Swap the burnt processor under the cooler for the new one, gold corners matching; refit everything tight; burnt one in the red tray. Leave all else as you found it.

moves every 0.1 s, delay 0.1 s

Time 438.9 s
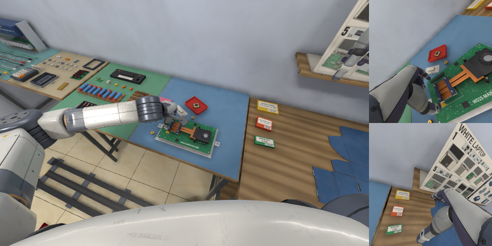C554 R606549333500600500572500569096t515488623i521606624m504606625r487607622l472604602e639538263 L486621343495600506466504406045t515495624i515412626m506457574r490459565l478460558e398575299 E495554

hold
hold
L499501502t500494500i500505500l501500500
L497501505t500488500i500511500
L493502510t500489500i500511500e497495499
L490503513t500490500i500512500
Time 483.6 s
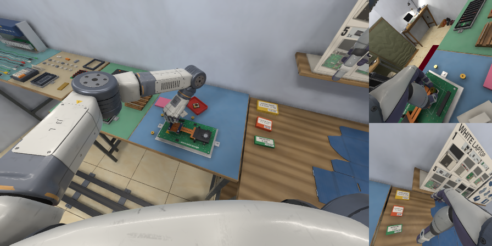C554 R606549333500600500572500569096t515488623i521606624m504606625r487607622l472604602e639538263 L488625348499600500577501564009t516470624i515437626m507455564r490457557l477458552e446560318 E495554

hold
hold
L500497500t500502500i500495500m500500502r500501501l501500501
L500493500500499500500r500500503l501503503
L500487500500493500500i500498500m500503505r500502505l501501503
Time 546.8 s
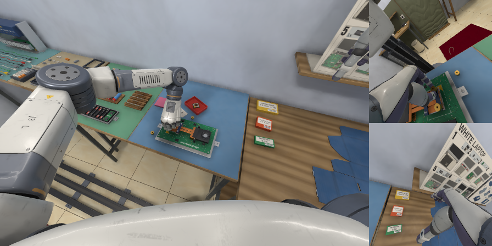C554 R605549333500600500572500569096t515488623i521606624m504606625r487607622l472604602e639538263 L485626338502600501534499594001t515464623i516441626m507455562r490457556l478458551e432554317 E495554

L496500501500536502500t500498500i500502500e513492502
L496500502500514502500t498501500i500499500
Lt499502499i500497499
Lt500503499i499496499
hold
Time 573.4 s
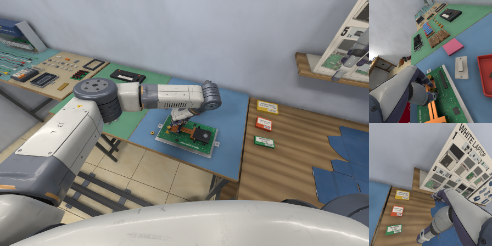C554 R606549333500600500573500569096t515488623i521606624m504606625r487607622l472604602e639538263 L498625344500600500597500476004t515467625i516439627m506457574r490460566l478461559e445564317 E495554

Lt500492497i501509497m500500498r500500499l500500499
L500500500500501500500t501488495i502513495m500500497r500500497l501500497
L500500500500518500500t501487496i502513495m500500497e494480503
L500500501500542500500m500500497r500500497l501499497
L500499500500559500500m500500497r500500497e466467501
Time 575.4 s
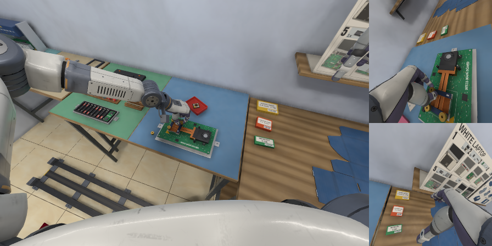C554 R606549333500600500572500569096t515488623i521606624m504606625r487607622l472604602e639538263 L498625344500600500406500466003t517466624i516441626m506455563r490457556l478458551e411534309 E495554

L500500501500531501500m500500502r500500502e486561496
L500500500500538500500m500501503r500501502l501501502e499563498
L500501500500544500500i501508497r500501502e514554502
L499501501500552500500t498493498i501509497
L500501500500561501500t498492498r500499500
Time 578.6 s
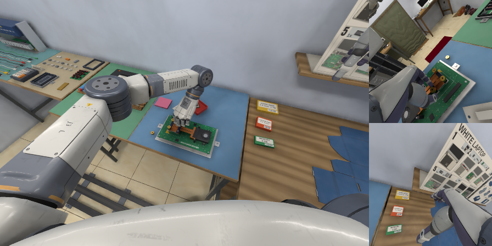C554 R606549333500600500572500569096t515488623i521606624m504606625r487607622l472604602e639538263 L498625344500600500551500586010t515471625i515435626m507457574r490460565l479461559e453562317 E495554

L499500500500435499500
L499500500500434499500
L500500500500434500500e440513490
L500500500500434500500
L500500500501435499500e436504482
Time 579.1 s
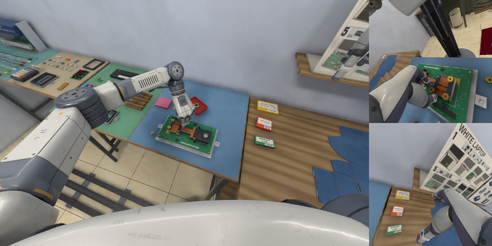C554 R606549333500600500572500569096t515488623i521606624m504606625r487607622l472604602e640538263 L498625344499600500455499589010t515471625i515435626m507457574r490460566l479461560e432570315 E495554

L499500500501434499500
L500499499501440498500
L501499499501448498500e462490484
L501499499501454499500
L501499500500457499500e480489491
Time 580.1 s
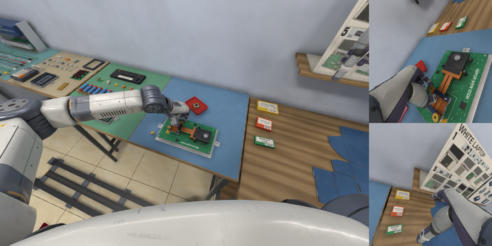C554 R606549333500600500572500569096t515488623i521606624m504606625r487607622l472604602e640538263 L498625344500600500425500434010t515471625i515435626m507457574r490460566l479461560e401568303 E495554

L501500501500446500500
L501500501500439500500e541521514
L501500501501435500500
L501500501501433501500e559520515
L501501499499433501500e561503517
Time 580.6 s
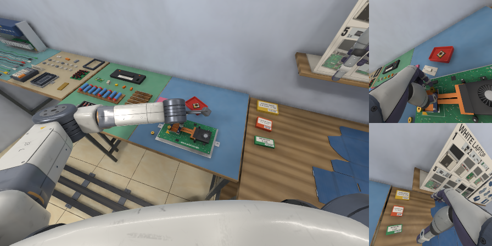C554 R606549333500600500573500569096t515488623i521606624m504606625r487607622l472604602e640538263 L498625345501600500513500401010t515471625i515435626m507457574r490460566l479461560e415578307 E495554

L501500499499433501500e558480520
L500499500499434502500e554455522
L499499500499435502500t499495500i500505500e550449518
L499498501499454501500t499494500i500506500e534463510
L500498500499477501500t500494500i501507500
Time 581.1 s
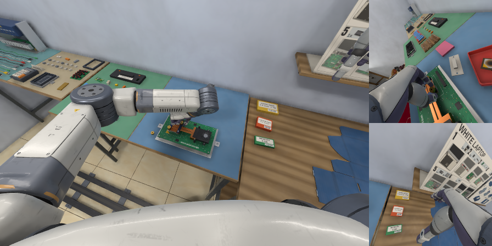C554 R605549333500600500573500569096t515488623i521606624m504606625r487607622l472604602e639538263 L498625345500600501594500466007t515469625i515438626m507457574r490460566l479461560e441568316 E495554

Lt500494500i500503500
Lt501495498i501505498
Lt501491497i501509497m500500498r500500498l500499498
L500500500500502500500t501487495i502513495m500500497r500500497l501500497
L500500500500520500500i502512496m500500497r500500497l501499497e492478503
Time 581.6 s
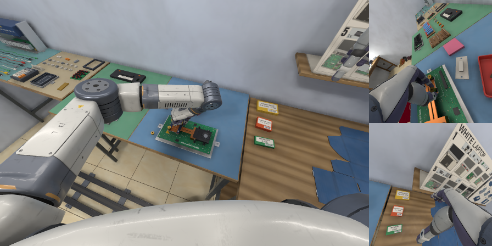C554 R606549333500600500572500569096t515488623i521606624m504606625r487607622l472604602e640538263 L498625344500600500597500476003t515466625i516440626m507456573r490460565l478461559e445564317 E495554

L500500500500544500500t501487496i502513496m500500497r500500497l501499497
L499499500500561500500m500500497r500500497e465466501
L499499500500565500500m500500497r500500497l500500498
L499499500500566500500
L500500500500565500500m500500497r500499497l500500498
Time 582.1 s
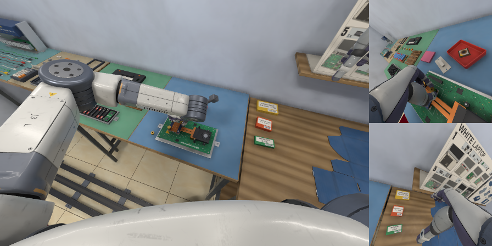C554 R606549333500600500572500569096t515488623i521606624m504606625r487607622l472604602e640538263 L498625345500600500549500413002t515466625i516441626m507456568r490460560l479460554e434553317 E495554

L500500500500565500500
L500500499500565500500m500500497l500499498e451482483
L500500499500560499500m500500497r499499498
L500500499499553499500
L500500499499547499500e492472493
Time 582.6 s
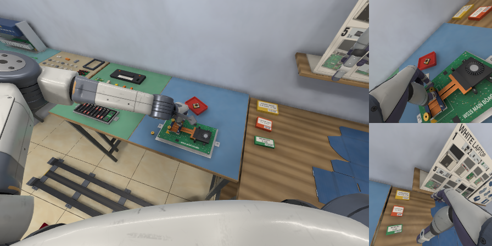C554 R606549333500600500572500569096t515488623i521606624m504606625r487607622l472604602e640538263 L498626344499600500447500415002t515465624i515440626m507456564r490459557l478459552e411544310 E495554

L500499500500537499500t501489496m500499499r500498499l500499499
L500499500500527499500
L500500501499520500500
L500500501500519500500e504497501
L500499501500519500500e487523499
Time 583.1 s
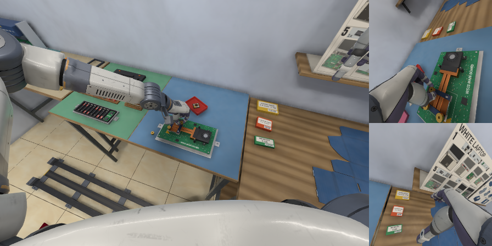C554 R606549333500600500572500569096t515488623i521606624m504606625r487607622l472604602e639538263 L498625344500600500411500455002t514465624i515440626m507455563r490457556l478458551e413531309 E495554

L500500500500520500500e479542498
L499500501500525500500e481552497
L500500500500533500500e489563497
L500500500500540500500e500566498
L499500500500546500500e518553504
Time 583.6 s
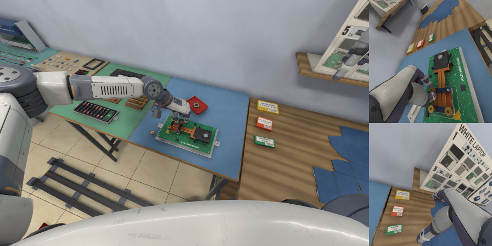C554 R606549333500600500572500569096t515488623i521606624m504606625r487607622l472604602e639538263 L498625344500600500400500497003t514466624i516441626m507455563r490457556l478458551e406551308 E495554

L499500500500555500500
L499500500500562501500
L500500500500566501500e562503519
L500500500500566501500e564492516
L500500500501567500500e564486513
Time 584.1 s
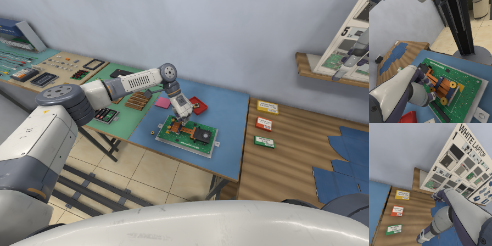C554 R606549333500600500573500569096t515488623i521606624m504606625r487607622l472604602e639538263 L498625344500600500442500581002t514466624i516441626m507455563r490457556l478458551e424566313 E495554

L499500499501566501500
L499500500501566501500
L498500500501566502500
L495500500501567502500
L492499502501555502500t501495499i501506498e513494500
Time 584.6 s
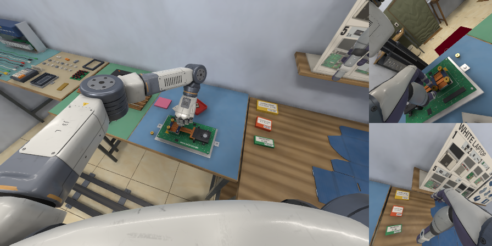C554 R605549333500600500572500569096t515488623i521606624m504606625r487607622l472604602e639538263 L499625344502600499547499588000t515462623i516443625m507455563r490457556l478458551e449562317 E495554

L491500505501532502500t502505502i500497501e504499500
Lt503507502i499495501
Lt504507500i499494500
L498501503t504506500i499493500m500500502r500501502l500501501
Lt502505500i499495500m500501505r500502504l501502503
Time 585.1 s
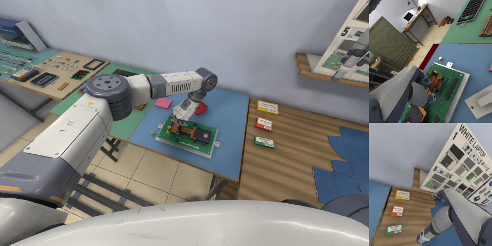C554 R606549333500600500573500569096t515488623i521606624m504606625r487607622l472604602e640538263 L498626344500600499578500563007t515469624i515438626m507455563r490457556l478458551e454561317 E495554

Lt500502500i500498499m500503506r500503505l501502506
Li500501499m499501506r500501506l500500504
L500500500t499499500i500501500l500500502
Lm500499504r500500504l500500502
Lm500500502r500500502
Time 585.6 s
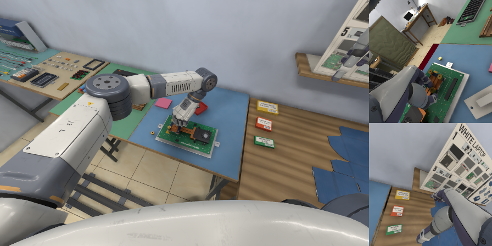C554 R606549333500600500573500569096t515488623i521606624m504606625r487607622l472604602e640538263 L498626344500600500577500563011t515472624i515435625m506457571r490459563l478460556e454561317 E495554

Lm500500502r500500502l500500502
Lm500500502
L500500500500498500500
L500500500501478500500l501501501
L500500500501454500500
L499501501500438500500e481513500
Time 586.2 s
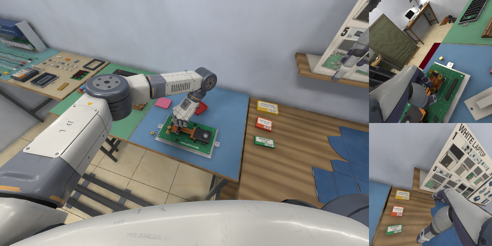C554 R606549333500600500572500569096t515488623i521606624m504606625r487607622l472604602e639538263 L498625344500600500571500570010t515471624i515435626m507457574r490459566l478460559e453562317 E495554

L499501501499435499500
L499500501500435499500
L500501500500434499500e445514494
L500501500500433500500
L500500499500434499500e435508485
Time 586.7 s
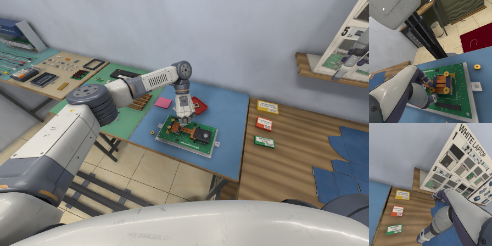C554 R606549333500600500572500569096t515488623i521606624m504606625r487607622l472604602e640538263 L498625345500600501472499596010t515471624i515435626m507457574r490459566l479461560e437568316 E495554

L499499499500434499500
L499499499501435499500e441499479
L500499499501442499500
L501499499501450498500
L501500499501455498500e474487489
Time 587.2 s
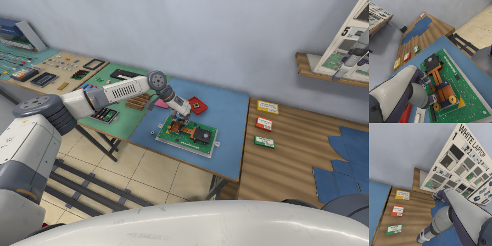C554 R606549333500600500572500569096t515488623i521606624m504606625r487607622l472604602e640538263 L498625345499600500402499519010t515471624i515435626m507457574r490459566l479461560e409570307 E495554

L501500499500457499500e482490492
L501500499500458500500
L501500499499459500500
L500500500500457500500
L500500501500454499500
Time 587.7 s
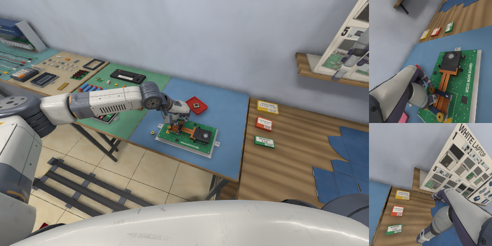C554 R606549333500600500572500569096t515488623i521606624m504606625r487607622l472604602e640538263 L498625344499600500414499449010t515471624i515435626m507457574r490459566l479461560e401567303 E495554

L501500501501451499500
L501500501500444500500
L501500501500438501500
L501500500500435501500e554523515
L501500500500434501500e559516515
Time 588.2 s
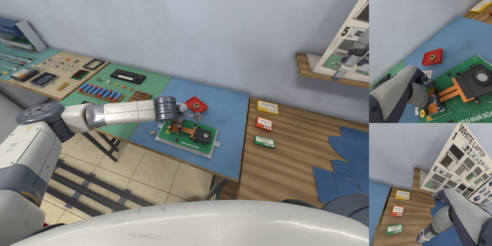C554 R606549333500600500572500569096t515488623i521606624m504606625r487607622l472604602e640538263 L498625345501600500485500401010t515471624i515435626m507457574r490459566l479461560e411577306 E495554

L500500500500434501500e559496518
L500501499499434501500e558474521
L500500500499434501500e553454521
L500499500499438501500t500495500i500506500e548452516
L499497500500457501500e530469508
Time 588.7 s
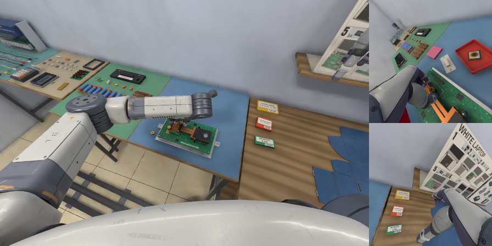C554 R606549333500600500573500569096t515488623i521606624m504606625r487607622l472604602e640538263 L498626344501600500581499442010t515471624i515435626m507457574r490459566l479461560e437572315 E495554

L499498500i501507500
Lt500496500i500502499
Lt501497499i501505498
Lt501492497i501508497m500500498r500500498l500500499
Lt501488496i502512496m500500497r500500497l501500497
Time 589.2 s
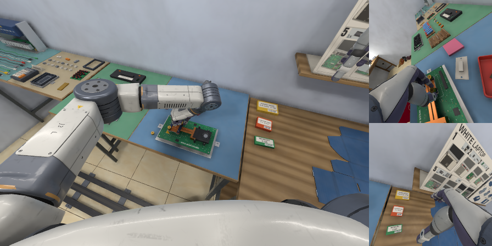C554 R606549333500600500573500569096t515488623i521606624m504606625r487607622l472604602e640538263 L498626345500600501597500476004t515468625i516441626m506457574r490459566l479461560e445565317 E495554

Lm500500497r500500497
L500500500500504500500m500500497r500500497l501500497e499494501
L501500500500524500500m500500497r500500497e490477503
L501499500500548500500m500500497r500500497l500500498e476467503
L500499500500562500500m500500497r500500497l500500498
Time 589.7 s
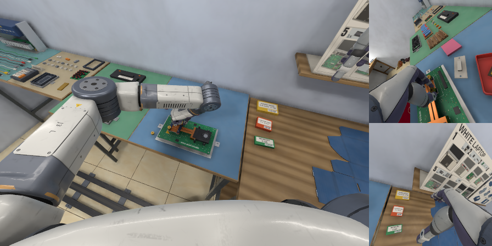C554 R606549333500600500572500569096t515488623i521606624m504606625r487607622l472604602e640538263 L498626345500600501594500466002t515467624i516441625m507456570r490460561l479461556e444561317 E495554

L500500499500565500500
L500500500500566500500m500500497r500499497l500499498
L500500499500566501500
L500499499500566500500m500500497e450481485
L500500499500564500500m500499498r499499499l500499499
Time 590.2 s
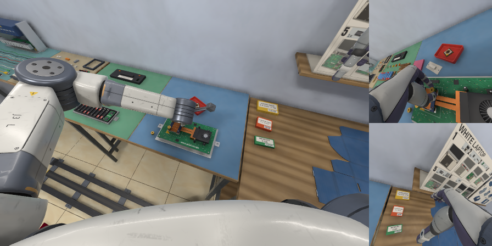C554 R606549333500600500572500569096t515488623i521606624m504606625r487607622l472604602e640538263 L498626345500600500513500401002t515467624i516441625m507456565r490459557l479460552e422550315 E495554

L499500499500558499500
L499500499500552499500e481477489
L499500499499545499500m500499499r500499499l500499499
L500500500499534500500
L500499500499525500500
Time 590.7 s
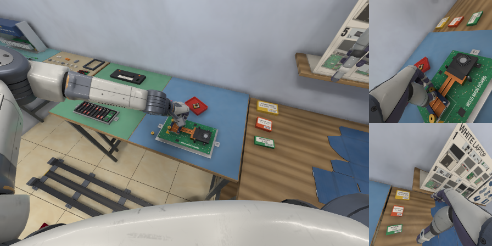C554 R606549333500600500572500569096t515488623i521606624m504606625r487607622l472604602e640538263 L498626344499600500426500433002t515465624i515440626m507455563r490458556l478459551e409538309 E495554

L500500501500520500500
L500499501500519499500e498503500
L500500501500519500500e484528499
L499500500500520500500e479544498
L499500500500525500500e482554497
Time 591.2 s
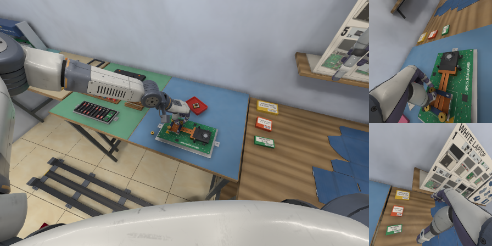C554 R605549333500600500572500569096t515488623i521606624m504606625r487607622l472604602e639538263 L498626344500600500407500465003t515466624i516441625m507454563r490458556l478458551e410535309 E495554

L500500500500533500500e490563497
L499500500500540500500e501565498
L499500500500548500500e519550504
L499501500500556501500
L499500500500563501500
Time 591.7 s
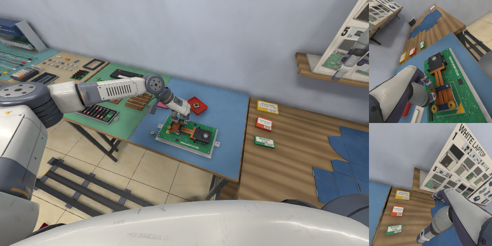C554 R606549333500600500573500569096t515488623i521606624m504606625r487607622l472604602e640538263 L498625344500600500402500522003t515466624i516441625m507454563r490458556l478458551e409563309 E495554

L500500500500565500500
L500500500500566500500e564492516
L499500500501566501500
L499500500501566501500
L499500500501566501500
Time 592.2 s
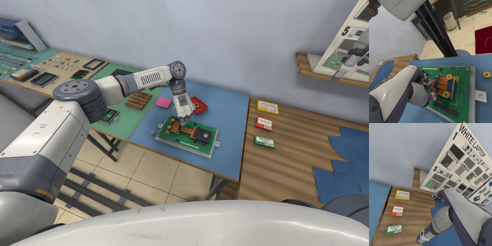C554 R606549333500600500572500569096t515488623i521606624m504606625r487607622l472604602e640538263 L498625344501600500474500597003t515466624i516441625m507454563r490458556l478458551e437564316 E495554

L497500500500566502500e541487501
L494500501501566502500e525489500
L492500503501553502500t500497499i501505498e513494500
L493500504501529501500t503503501i500498501e502500500
Lt504504501i500496501
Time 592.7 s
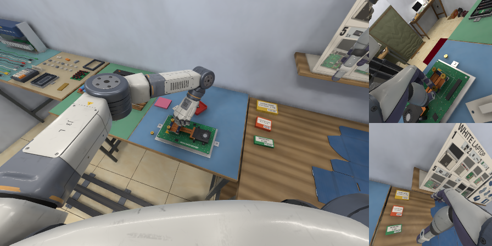C554 R605549333500600500573500569096t515488623i521606624m504606625r487607622l472604602e639538264 L499626344501600499572500570000t513464623i516443625m507455563r490458556l478458551e453561318 E495554

L497501503t504505500i499495500
L499501501501500501500
hold
Lt499500500i500498500m500500502r500502502l500501501
Lt499500501m500502507r500502506l501502505
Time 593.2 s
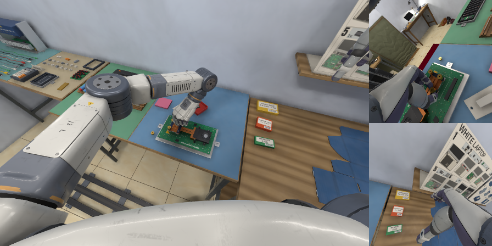C554 R606549333500600500573500569096t515488623i521606624m504606625r487607622l472604602e640538263 L498626344500600500577500563010t517470624i515437625m507455563r490458556l478458551e454561317 E495554

Lm500501504r500501506l500501504
Lt499501500m499501506r500500504l501502504
Lm499499504r500500502l501502503
Lr500500502l501501503
Lm500500502r500500502
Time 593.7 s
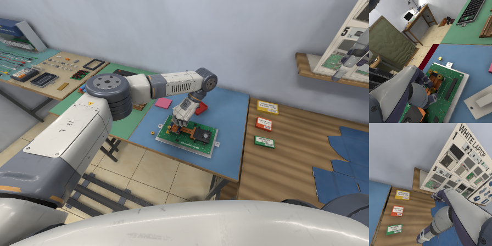C554 R606549333500600500572500569096t515488623i521606624m504606625r487607622l472604602e640538263 L498626344500600500577500563010t515471624i515435625m506456570r490460562l479461557e454561317 E495554

L500500500500496500500m500500502r500500502
L500500500500476500500r500500502l500500501
L500500500500452499500m500500502l500500501
L499500500500438499500e477513500
L499501501500435500500
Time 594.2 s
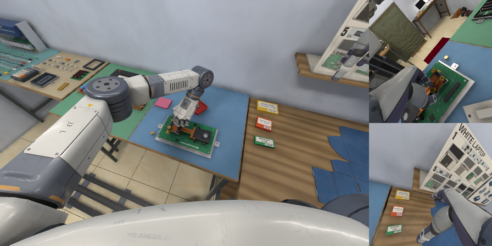C554 R605549333500600500572500569096t515488623i521606624m504606625r487607622l472604602e639538263 L498626344500600500555500584011t515471624i515435625m506456573r490460566l479461559e452564317 E495554

L499501501500435500500e454511497
L500501500500434499500
L500501500500434499500e437511489
L500501500500435499500
L500499500501435499500
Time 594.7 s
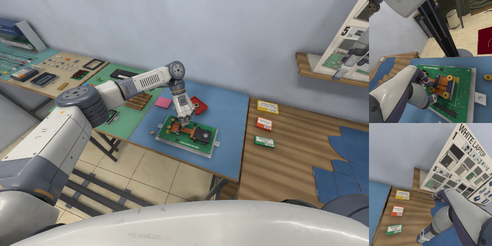C554 R606549333500600500572500569096t515488623i521606624m504606625r487607622l472604602e639538263 L498626345499600500448499586010t515471624i515435625m506456574r490460566l479461559e430569314 E495554

L500499499501436499500e441500478
L501498499501442499500e454488483
L501499499500450499500e465481487
L501500499501455499500
L501500499501459499500e484479495
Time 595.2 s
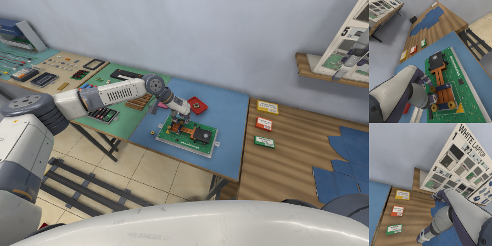C554 R606549333500600500572500569096t515488623i521606624m504606625r487607622l472604602e640538263 L498626345499600500400499502010t515471624i515435625m506456574r490460566l479461559e406567306 E495554

L501499499500461499500
L500500499499463499500
L500501499500461499500
L500500500500457500500
L501499501500453500500e513516505
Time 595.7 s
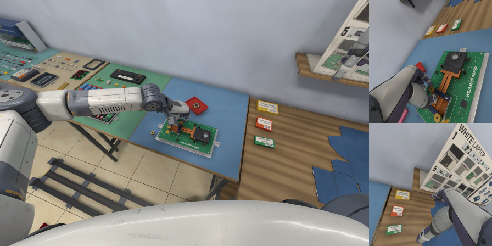C554 R606549333500600500573500569096t515488623i521606624m504606625r487607622l472604602e640538263 L498626344500600500420500440010t515471624i515435625m506456574r490460566l479461559e401563304 E495554

L501499501500448500500
L501500501501441500500e539518515
L501501501500436500500
L501500501500433501500
L500501500499433501500e561511515
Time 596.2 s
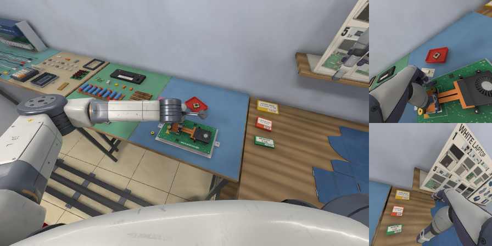C554 R606549333500600500572500569096t515488623i521606624m504606625r487607622l472604602e640538263 L498625345501600500500500400010t515471624i515435625m506456574r490460566l479461559e414571309 E495554

L500500499499433501500e560488517
L500500500500434501500e556469517
L500499500499434502500t500499500i500502500e553465513
L500499499499451502500t500496500i500505500e535477506
L500498499499475501500
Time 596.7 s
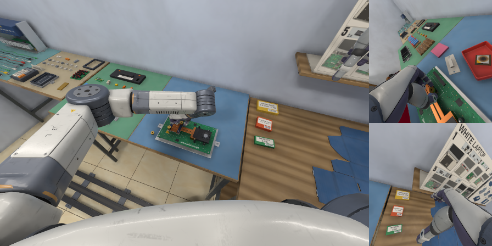C554 R606549333500600500573500569096t515488623i521606624m504606625r487607622l472604602e639538263 L498626345501600501590499456010t515471624i515436625m506456574r490460566l479461559e441566316 E495554

Lt500496500i501505500
Lt500497500i501505500
Lt499500500i500502500
Lt500496499i500505498m500500499r500500499
Lt501491497i501509496m500500497r500500497l501499498
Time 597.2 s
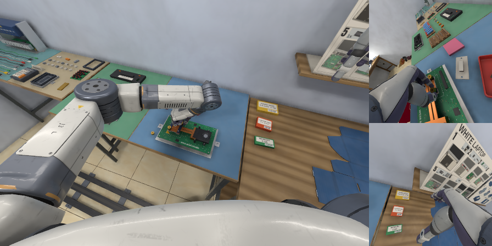C554 R606549333500600500573500569096t515488623i521606624m504606625r487607622l472604602e640538263 L498626344500600500597500476005t515468624i516441626m506456574r490460566l479461559e445565317 E495554

L500500500500501500500t501489497i502511496
L501500500500518500500m500500497r500500497l501500497e494480503
L501499501500542500500m500500497r500500497l500500498
L500499500500559500500i502511496m500500497l500500498e466468501
L499500500500565500500i502512496m500500497r500500497l500500498
L500500500500566500500
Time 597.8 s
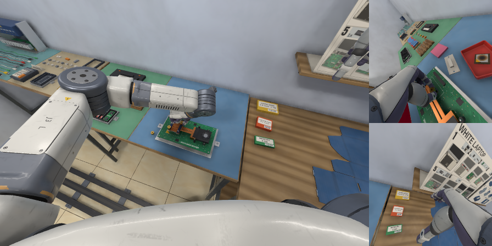C554 R606549333500600500572500569096t515488623i521606624m504606625r487607622l472604602e639538263 L498626345500600500576500435002t515466624i516441625m506456569r490460561l479461555e438556318 E495554

L500500500500565500500t501490497m500500497r500499497l500499498
L500499500500566500500e445484485
L500500499500566499500m500500497r500499498l500499498e452483483
L500500499500560499500
L500500499499553499500m500499498r499499499l500499499e476477488
